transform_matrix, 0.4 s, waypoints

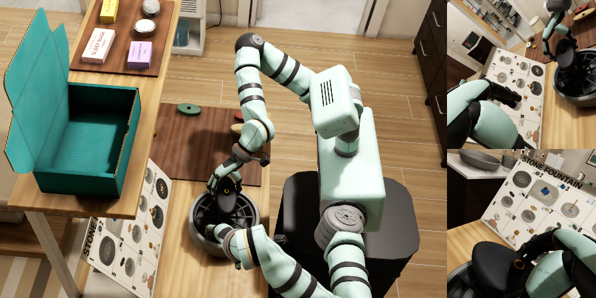R 388 108 178, -10 40 -91, 96 26 0, 53, tips 13 6 104, 20 72 106, 5 71 106. L 380 352 312, 0 0 -100, -65 76 0, 81, tips 13 10 103, 18 -89 104, 3 -90 105. Base. Camera 389 893 1345, 1 -63 -78, -100 -7 4
right matrix: -0.241 0.965 -0.104 0.388 0.880 0.263 0.396 0.108 0.410 0.004 -0.912 0.178; gripper: 0.053; thumb: 0.013 0.006 0.104; index: 0.020 0.072 0.106; middle: 0.005 0.071 0.106
left matrix: -0.763 -0.646 0.004 0.380 -0.646 0.763 0.000 0.352 -0.003 -0.003 -1.000 0.312; gripper: 0.081; thumb: 0.013 0.010 0.103; index: 0.018 -0.089 0.104; middle: 0.003 -0.090 0.105
base: 0.000 0.000 0.000

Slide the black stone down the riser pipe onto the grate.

right matrix: -0.241 0.965 -0.105 0.389 0.879 0.263 0.397 0.109 0.410 0.004 -0.912 0.111; gripper: 0.038; thumb: 0.014 0.024 0.103; index: 0.019 0.062 0.105; middle: 0.005 0.062 0.104
left matrix: -0.763 -0.646 0.004 0.380 -0.646 0.763 0.000 0.352 -0.003 -0.002 -1.000 0.311
